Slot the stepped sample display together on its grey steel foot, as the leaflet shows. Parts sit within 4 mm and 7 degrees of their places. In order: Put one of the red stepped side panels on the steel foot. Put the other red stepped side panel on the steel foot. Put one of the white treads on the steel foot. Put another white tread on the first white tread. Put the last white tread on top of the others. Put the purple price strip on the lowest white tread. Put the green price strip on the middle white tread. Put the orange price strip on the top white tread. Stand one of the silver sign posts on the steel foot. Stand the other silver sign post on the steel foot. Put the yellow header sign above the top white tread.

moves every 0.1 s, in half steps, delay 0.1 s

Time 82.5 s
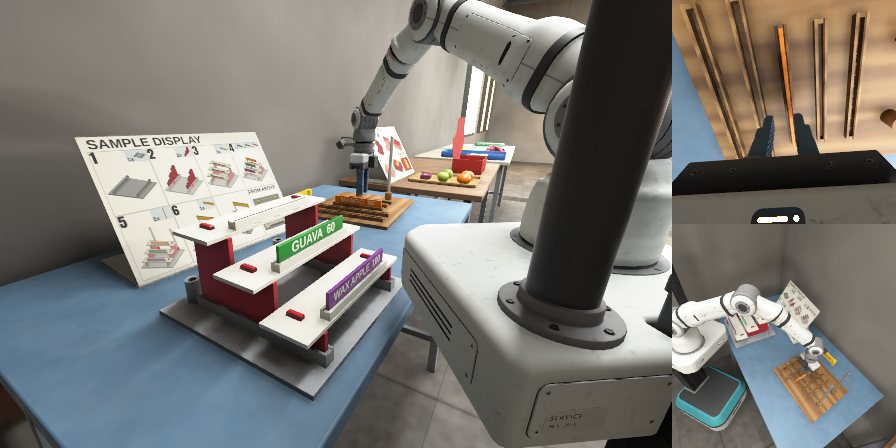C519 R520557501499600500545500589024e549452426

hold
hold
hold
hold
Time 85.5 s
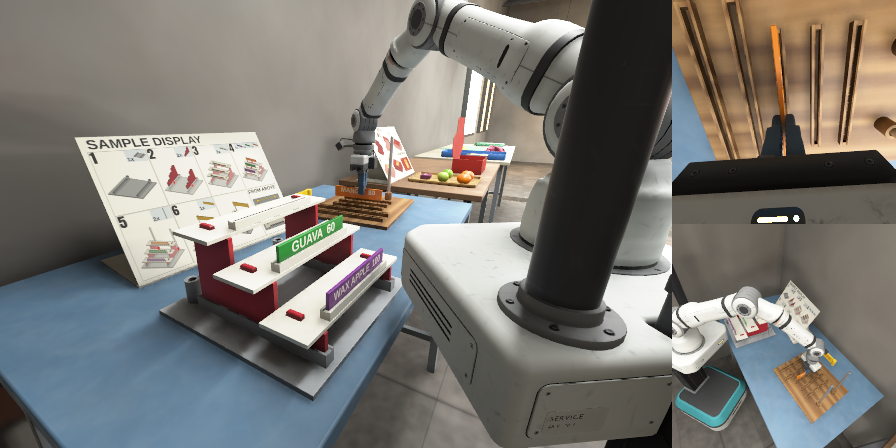C519 R520558502500600501543499590004e549453427

R493492481500512500500
R485482457500522500500
R474470430500534500500
R466464410500544500500
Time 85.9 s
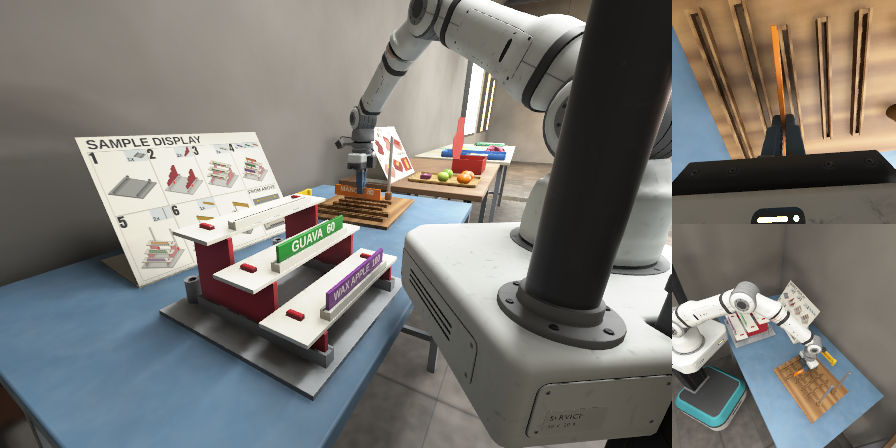C519 R518556496500600501554499584004e549449424

R463462401500550500500
R462460398500552500500
R460460397497552501500
R461460395497552501500
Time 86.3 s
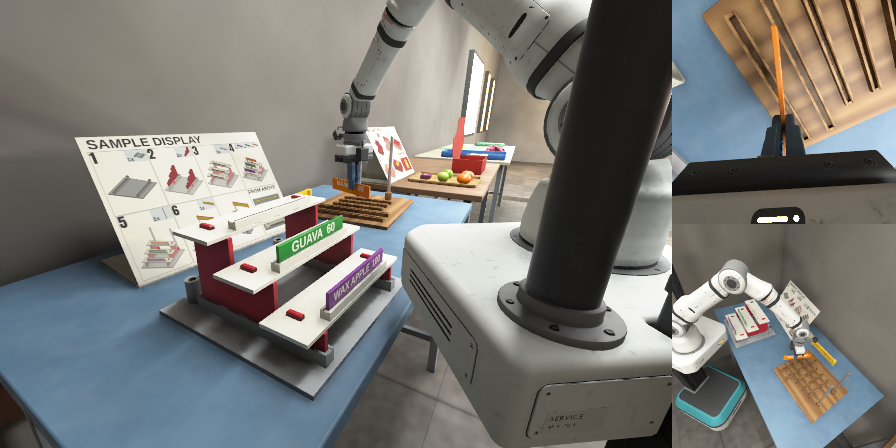C519 R510548475500600502581499559004e546434411

R461460395499554502500
R461460395500554500500
R460460397498554499500
R461460400497552501500
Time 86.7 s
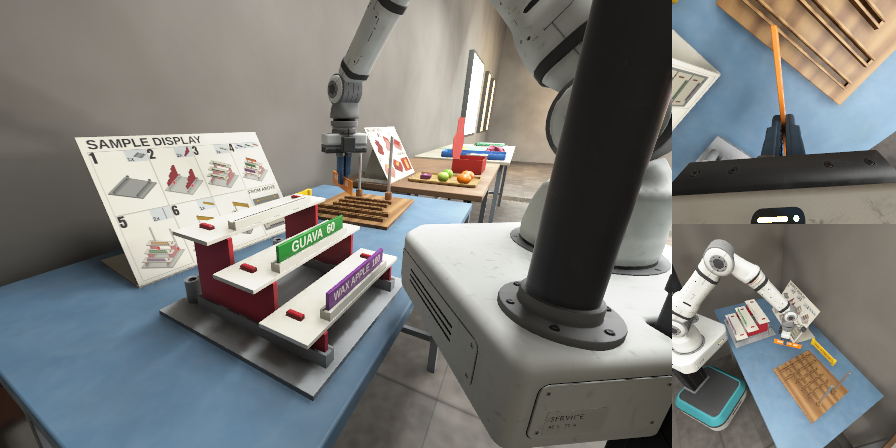C519 R502540452500600501597500524004e544422396

R462460398499552502500
R460460397499554502500
R460460397497554501500
R460464397498554499500
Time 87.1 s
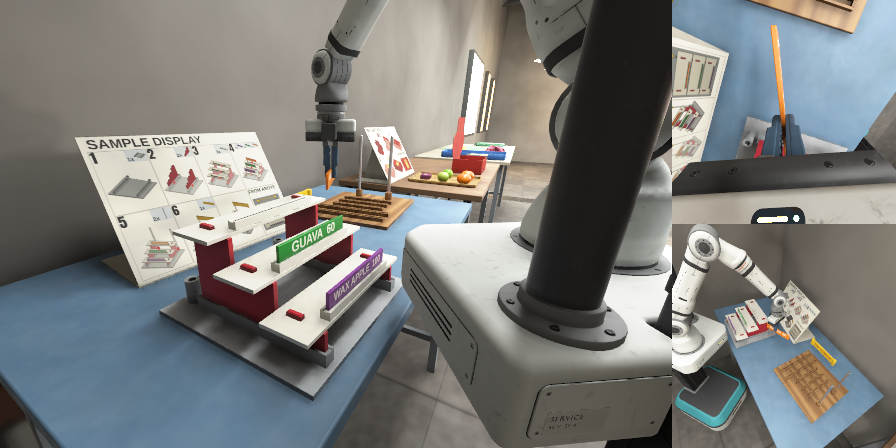C519 R494531430499600501599501484004e544413381

R459472396500554500500
R457480395499550502500
R458488393499532502500
R458492393
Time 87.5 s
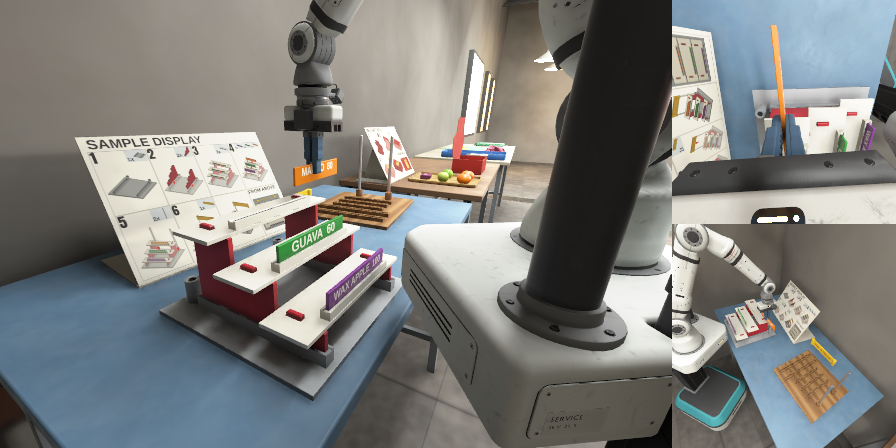C519 R486526408499600501586501450004e545408368

R456494392
R459498391
R459504396
R461512402
